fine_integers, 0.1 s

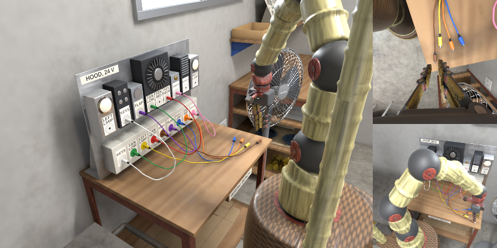R 320 -361 84, -2 -11 -99, 98 -19 0, 19. Camera -63 692 679, 53 -71 -47, -81 -58 -4
31963,-36147,8390,23708,19516,-1326,1943

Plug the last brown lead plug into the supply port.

32246,-35084,5815,23747,19373,-1395,1944
